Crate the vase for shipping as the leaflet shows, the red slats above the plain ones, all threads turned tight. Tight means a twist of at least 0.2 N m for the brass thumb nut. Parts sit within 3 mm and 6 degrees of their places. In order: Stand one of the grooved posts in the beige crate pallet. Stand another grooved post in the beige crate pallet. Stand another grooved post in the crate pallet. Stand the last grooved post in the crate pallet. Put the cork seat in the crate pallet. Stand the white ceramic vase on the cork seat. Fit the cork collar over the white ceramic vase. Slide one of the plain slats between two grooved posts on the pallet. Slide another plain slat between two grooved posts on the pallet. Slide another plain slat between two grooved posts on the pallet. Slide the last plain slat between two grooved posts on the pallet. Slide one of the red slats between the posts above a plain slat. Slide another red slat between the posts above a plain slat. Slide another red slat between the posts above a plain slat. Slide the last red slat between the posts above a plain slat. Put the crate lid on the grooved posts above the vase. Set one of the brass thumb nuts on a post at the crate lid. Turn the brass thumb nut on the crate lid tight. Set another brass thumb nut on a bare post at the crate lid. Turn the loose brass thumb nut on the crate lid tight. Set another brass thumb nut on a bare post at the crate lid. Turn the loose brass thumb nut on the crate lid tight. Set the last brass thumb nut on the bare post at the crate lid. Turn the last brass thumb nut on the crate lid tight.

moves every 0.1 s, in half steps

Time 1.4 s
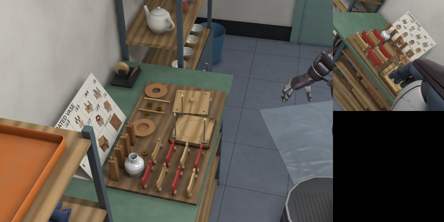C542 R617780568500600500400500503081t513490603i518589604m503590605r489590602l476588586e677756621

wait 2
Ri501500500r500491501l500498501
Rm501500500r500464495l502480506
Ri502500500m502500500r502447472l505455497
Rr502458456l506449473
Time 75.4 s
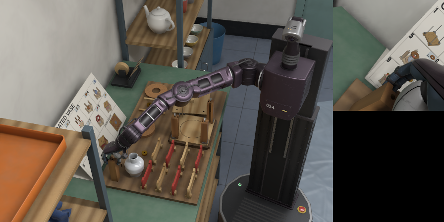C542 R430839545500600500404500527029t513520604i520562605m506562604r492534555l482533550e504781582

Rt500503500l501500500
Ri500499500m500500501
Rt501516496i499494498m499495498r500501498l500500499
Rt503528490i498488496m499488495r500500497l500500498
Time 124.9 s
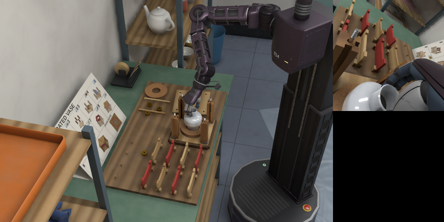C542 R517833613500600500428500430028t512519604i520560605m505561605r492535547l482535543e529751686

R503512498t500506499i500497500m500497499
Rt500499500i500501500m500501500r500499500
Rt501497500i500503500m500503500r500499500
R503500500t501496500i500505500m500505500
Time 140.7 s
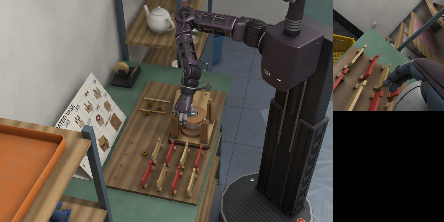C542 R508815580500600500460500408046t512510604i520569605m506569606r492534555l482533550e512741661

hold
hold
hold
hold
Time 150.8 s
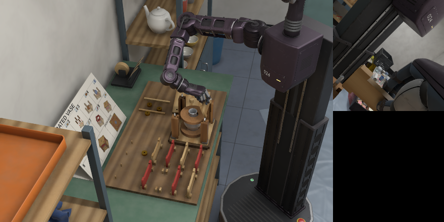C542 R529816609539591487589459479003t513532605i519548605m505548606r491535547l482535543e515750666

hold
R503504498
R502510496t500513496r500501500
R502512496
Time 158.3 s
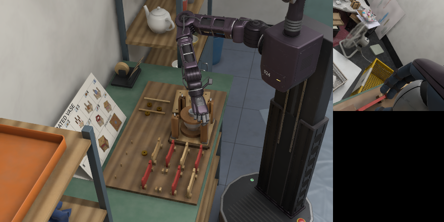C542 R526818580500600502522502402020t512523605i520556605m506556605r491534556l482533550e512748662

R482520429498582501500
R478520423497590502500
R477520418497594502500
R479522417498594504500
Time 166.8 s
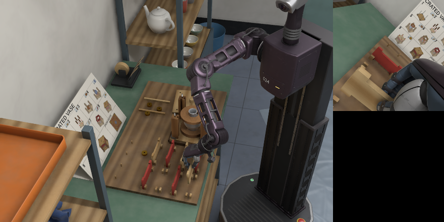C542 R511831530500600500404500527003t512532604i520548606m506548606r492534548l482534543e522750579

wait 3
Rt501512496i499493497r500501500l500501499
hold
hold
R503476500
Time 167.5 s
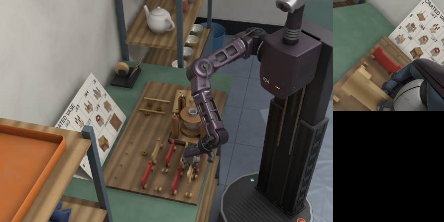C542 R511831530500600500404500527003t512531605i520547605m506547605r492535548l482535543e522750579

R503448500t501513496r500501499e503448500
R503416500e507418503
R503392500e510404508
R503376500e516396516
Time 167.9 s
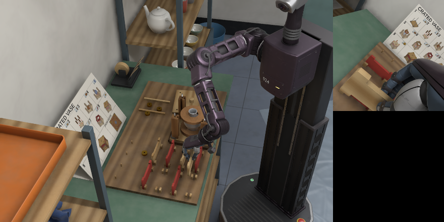C542 R511815530499600500404499527003t512531605i520547605m506547605r492536547l482535543e523736581

R503368500e523396518
R503366500e531398523
R503366500e538402522
R504378499e541416520
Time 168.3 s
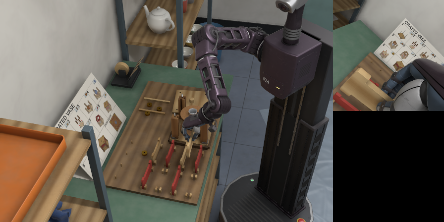C542 R511788530499600500404499527003t512531605i520547605m506547605r492536547l482535543e529715585

R504390499e541428517
R503420500e534450513
R502446499e523468508
R502474499e512486504
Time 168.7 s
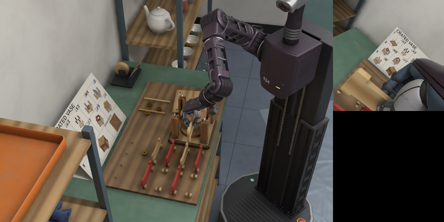C542 R511771530499600500404500527003t512531605i520547605m506547605r492536547l482535543e536703588

hold
hold
hold
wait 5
R503502500
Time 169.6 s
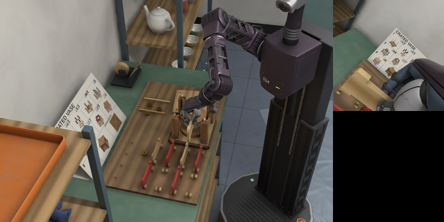C542 R511770530499600500404500527003t512531605i520547605m506547605r492536547l482535543e536703588

R503508500e500508500
R503518500e500518500
R503528500e500528500
R503536500e500536500
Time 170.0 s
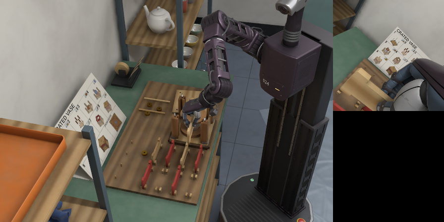C542 R511773530499600500404500527003t512531605i520547605m506547605r492536547l482535543e536706588

R503544500e499544498
R504550499e499546498
R504548499e499546498
R503542500e500544500
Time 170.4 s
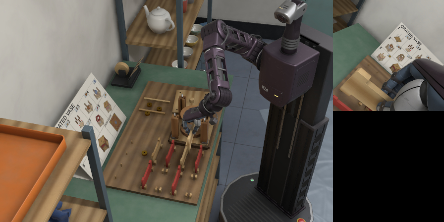C542 R511784530499600500404499527003t512531605i520547605m506547605r492536547l482535543e536716588

R503544500e500544500
R503542500e500544500
R503542500e500544500
R502542499e500544500
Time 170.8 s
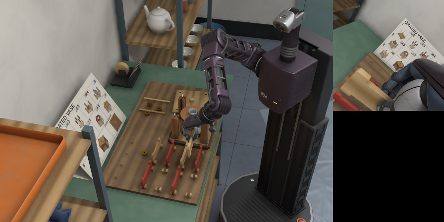C542 R511793530499600500404499527003t512531605i520547605m506547605r492536547l482535543e536725588

R503540500e500542500
R503542500e500542500
R503540500e500542500
R503540500e500542500
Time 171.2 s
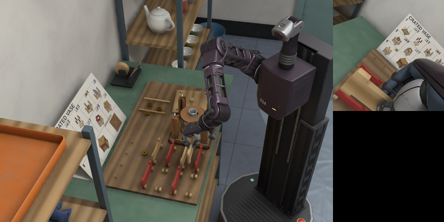C542 R511802530499600500404499527003t512531605i520547605m506547605r492536547l482535543e536734588

R503540500e500542500
R503540500e500542500
R502542499e500542500
R502538499e500540500
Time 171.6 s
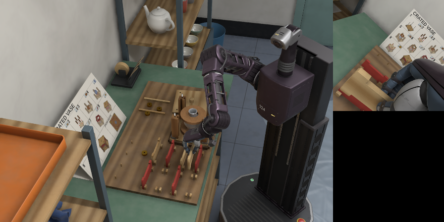C542 R511810530499600500404500527003t512531605i520547605m506547605r492536547l482535542e536742588

R503538500e500540500
R503538500e501540502
R503540500e500542500
R503540500e500542500
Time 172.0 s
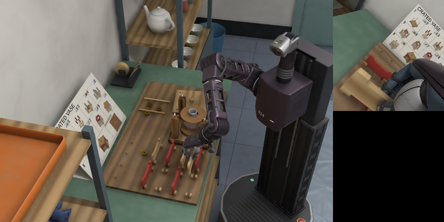C542 R511819530499600500404500527003t512531605i520547605m506547605r492536547l482535543e536751588

R503542500t502514496i499494498e500542500
R503540500e500542500
R503538500e501540502
R502532499e504538502
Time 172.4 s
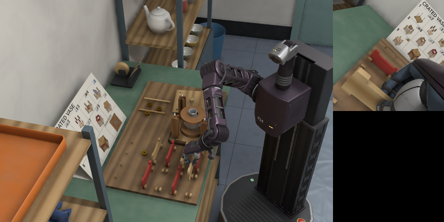C542 R512827530499600500404500527003t513531605i520547605m506548606r492536547l482535543e536759588

R502522499e504530502
R503512500e501518502
R503504500
hold
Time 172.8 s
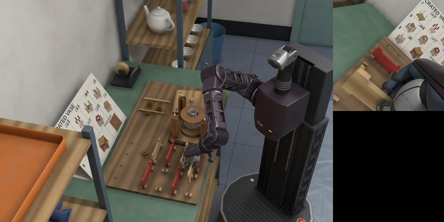C542 R511830530499600500404500527003t513531605i520547605m506548606r492536547l482535543e537764588

hold
hold
hold
B493504494
B481510484
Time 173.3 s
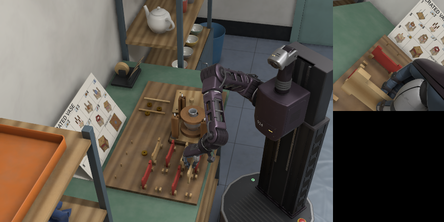C542 R512831532500600500404500528003t513531605i520547606m506548606r492536547l482535543e538764589

B473514477
B474513478
B484508487
B490505491
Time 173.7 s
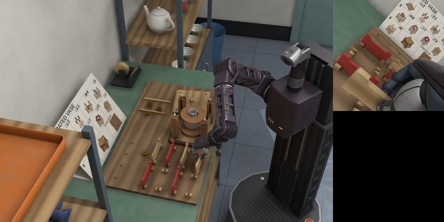C542 R521830540499600500406499533003t513531605i520547605m506548606r492536547l482535542e548764595

B484507486
B475511479
B473512478
B481509485
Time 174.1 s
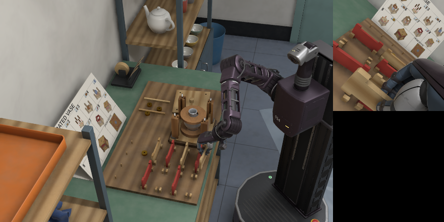C542 R527830548499600500408499539003t513531605i520547606m506548606r492536547l482535542e557763602

B489505491
B486505488
B476509480
B472511477
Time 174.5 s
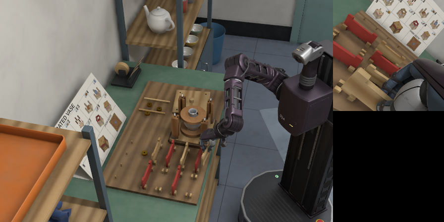C542 R531831554500600500410500543003t513531605i520547606m506548606r492536547l482535543e565764606

B478508482
B488504491
B487504490
B477506481
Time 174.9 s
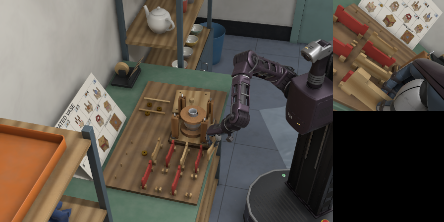C542 R536832560500600500412500547003t513531605i520547606m506548606r492536547l482535543e573764611

B471508476
B476507481
B488504491
Rt502514495m499494498
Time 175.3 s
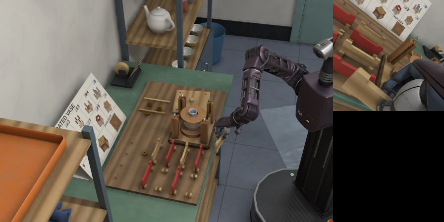C542 R544830567499600500414499551003t513532605i520547606m506548606r492536547l482535542e583764617

hold
hold
hold
hold
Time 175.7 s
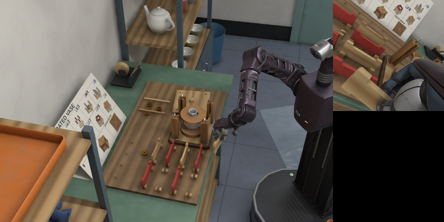C542 R544831567499600500414499551003t513532605i520548606m505548606r492536547l482535542e582764617

hold
hold
R502476499e511486502
R500448503501496502500e522472507
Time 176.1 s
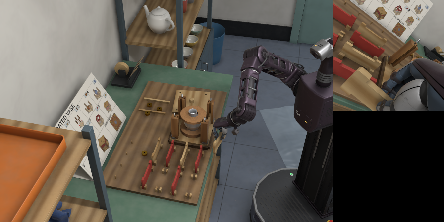C542 R543828567499600500414499550003t513532605i520548606m505548606r492536547l482535543e583763617

R494424512501482504500e523462530
R484412523503464508500e517460556
R470418538505442514500e507462590
R460432548504424519500e496472620
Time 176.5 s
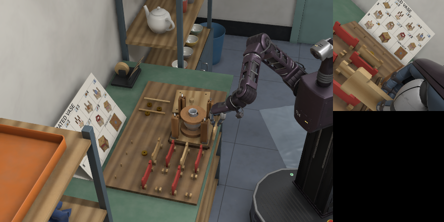C542 R538811573492600501403492521003t513532605i520548606m505548606r492536547l482535542e587755628

R458454552501418522500e480496639
R461470549498424518500e468526639
R468482542496436515500
R476490532496452512500
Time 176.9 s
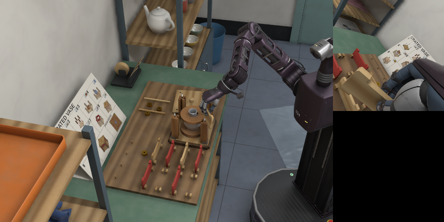C542 R530805583481598492406479472003t513532605i520548606m505548606r492536547l482535542e582758655

R483496521497464510500
R484496519496466508500
R478496528494458509500
R471496535491446509500
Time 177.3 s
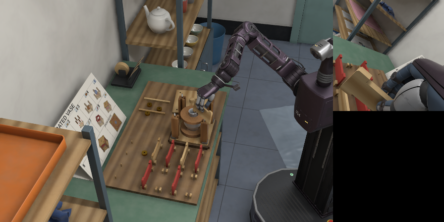C542 R526805587478596483420472447003t513532605i520548606m505548606r492536547l482535542e580765668

R465498541490436510500
R462500544488434511500e471602567
R462502544487434509500e467614547
R461508545486434508500
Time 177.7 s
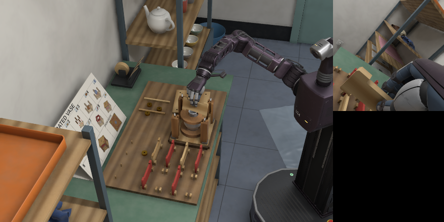C542 R518805596484593466453463420003t513532605i520548606m505548606r492536547l482535542e574784681

R466518536486442508500
R479534522490460507500
R492544510495478503500
R500544503
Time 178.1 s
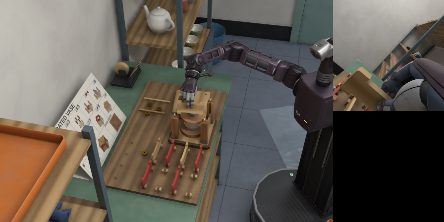C542 R514812600491590457476456413003t513532605i520548606m505548606r492536547l482535542e570798681

R503534500
hold
hold
R503498498
hold
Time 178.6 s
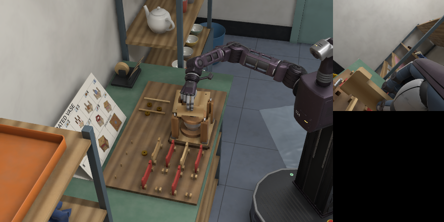C542 R514815601491590457476456413003t513532605i520548606m505548606r492536547l482535542e570800682

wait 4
Rt501513495i498493497m499493496
hold
R502498499
hold
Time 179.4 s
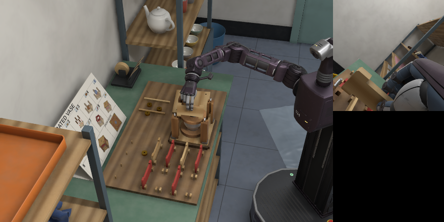C542 R513815601491590457476456413003t512531605i520547605m504547605r492536547l482535542e570800682

hold
R504502495506502501500
R504508492511502505500
R504510495510502503500
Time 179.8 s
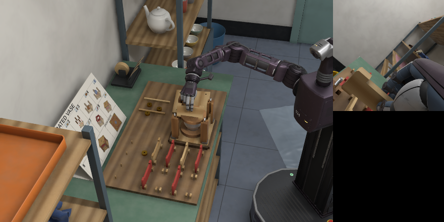C542 R514816600490591460476459412003t512531605i520547605m504547605r492536547l482535542e570799681

R502510499
R503506500
R503504500
R503502500
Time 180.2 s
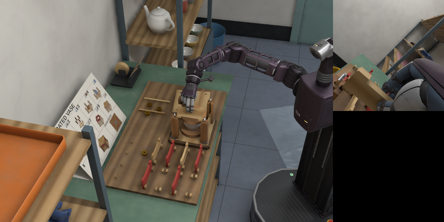C542 R514818600489592462475461411003t512531605i520547605m504547605r492536547l482535542e570799682

R503502500502500499500t501514495m500495498
R502500496512500496500e494480485
R499496488527500493500
R497494482536500492500
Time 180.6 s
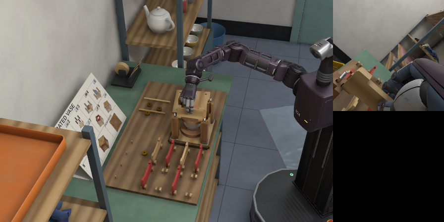C542 R513818600492595471474469408003t512531605i520547605m505548606r492536547l482535542e569796678

R498498480537500494500
R498498480535500495500
R499500481532500497500
R502500486522500499500
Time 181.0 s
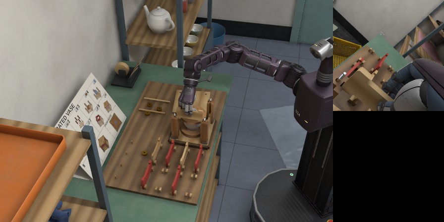C542 R512819597496600495474494404003t512532605i520547605m505548606r492536547l482535542e566789666

R507500493
R506500498500502497500
R503502500499500496500
R499506498499500496500
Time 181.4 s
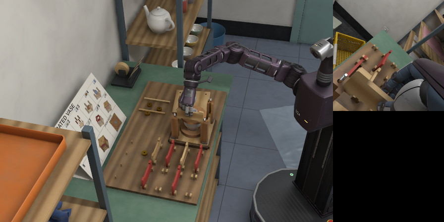C542 R513819596498600499473498404003t512532605i520547605m505548606r492536547l482535542e565788664

R498508497
R500504497499500498500
hold
R503500500
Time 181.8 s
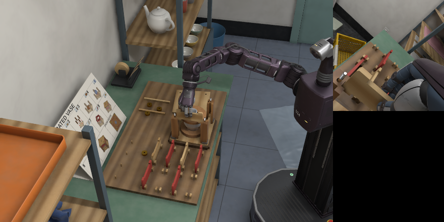C542 R512820596500600498473498404003t512532605i520547605m505548606r492536547l482535542e565789663

hold
hold
hold
R503514498
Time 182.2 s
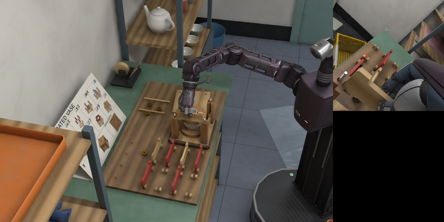C542 R512821596500600498473498404003t512532605i520547605m505548606r492536547l482535542e565789663

R504530499
R503542500500500503500e499512513
R503544500
R504538499
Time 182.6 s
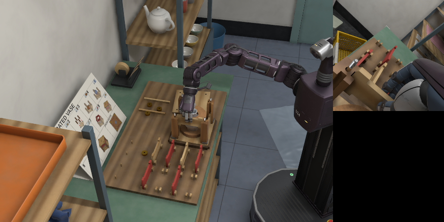C542 R513830596499600498473498404003t512532605i520547605m505548606r492536547l482535542e565792665

R504528499t500510497i499495499m500495498
R503514498t500503499i500498499m500498499
Rt500499500i500501500m500501500
Rt500497500i500503500m500503500
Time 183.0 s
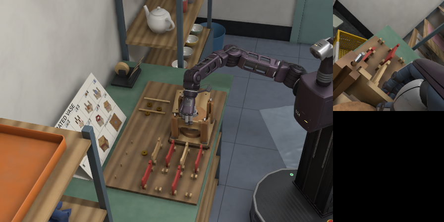C542 R513833596499600498473498404006t512530605i520549605m505549606r492536547l482535542e565794666

Rt500496500i500505500m500505500
R503500500t501495500i500505500m500505500r500500503l500499503
Rt501497500i500502500m500502500r500499503
Rt501499499r500498506l501498505
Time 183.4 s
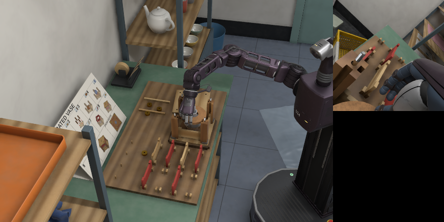C542 R513833596499600498473497404015t512525605i520553605m505553606r492535550l482534545e565794666

Rr500500503l500500503
Rr500500503l500500502
Rl500500501
Rr500500502l500500501
Rl501499502
Rr500499502
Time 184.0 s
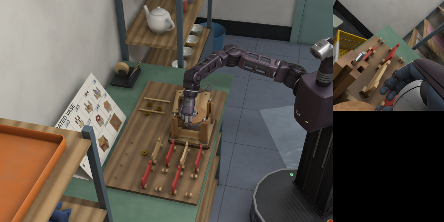C542 R513833596499600498473497404014t513526604i520553605m505553606r492535554l482533549e565794666

R502486499
R502466499
R503444498
R503426498502500499500
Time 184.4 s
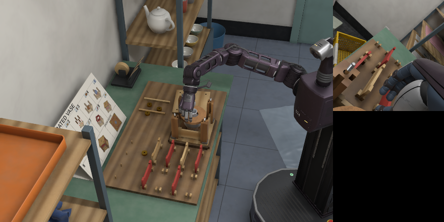C542 R513825596499600498473497404014t513525604i520553605m505553606r492534556l482533550e565791665

R503428498503500498500
R503442498504500499500e504470478
R502466499e504476485
R502484499502500499500
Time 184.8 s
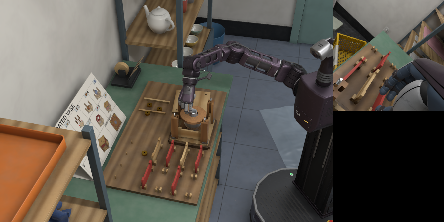C542 R513815596500600500473500404014t513525604i520553605m505553606r492534556l482533550e566786661

hold
hold
R501506492500512500500t500498500i500503500m501503499
R498514484500526500500
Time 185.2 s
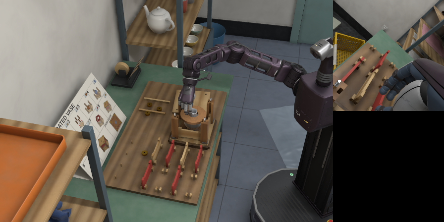C542 R512816595500600500468500405017t513525604i520554605m505554605r492534556l482533550e566785661

R496524473501542502500t500498500
R495532465501554502500
R491540455498568501500
R489548449498578501500e507466454
